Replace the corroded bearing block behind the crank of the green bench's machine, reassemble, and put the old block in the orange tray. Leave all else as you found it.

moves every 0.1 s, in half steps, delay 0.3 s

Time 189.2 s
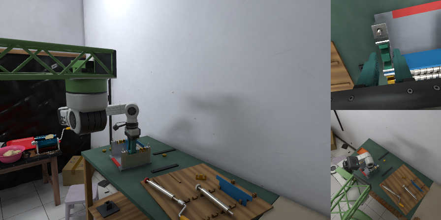C511 R457615512500600500447500585029e376565506

R500498500500500500471
hold
R500500500
hold
hold
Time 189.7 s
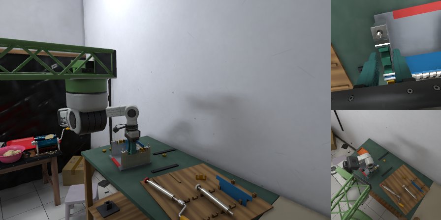C511 R457616512500600500447500585029e375566506

hold
R500496500
R500484500
R500470500
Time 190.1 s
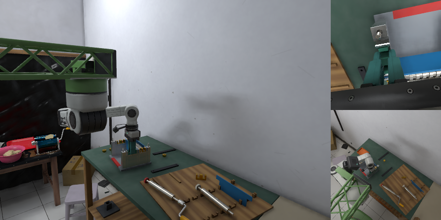C511 R457616512500600500447500585014e376566506

R500458500
R503448501
R520440510
R541440520e550494534
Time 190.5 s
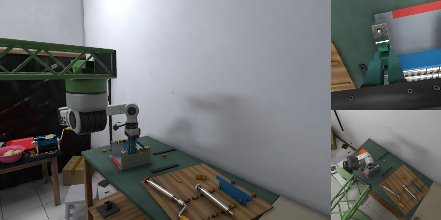C511 R457611512500600500447500585014e376563507

R566462532
R585486543
R593498548
R595502548
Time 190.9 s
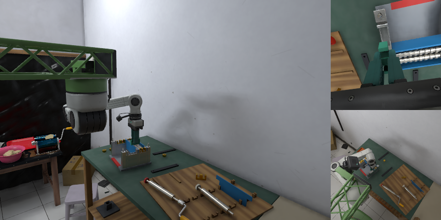C511 R466600516500600499447501585014e385560513

R592510547
R590524545e580492523
R580548542e569496516
R567568536e560514509
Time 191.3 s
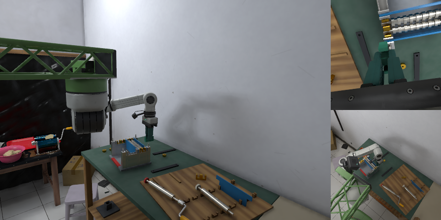C511 R485601526500600499447500585014e405559521

R562580532e558532503
R559582530e557536499
R555582530e556536498
R547580526e549538494
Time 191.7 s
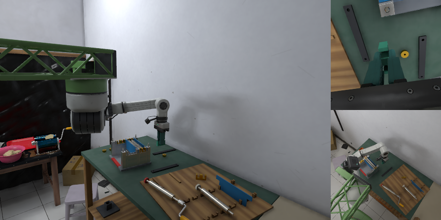C511 R501614534500600499447500585014e419561524

R531574517e535546490
R513562508
R503544503
R501526502
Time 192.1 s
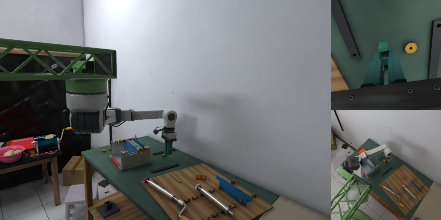C511 R511630539500600499447500585014e430570523

R500512500
hold
hold
R499500498500498500511
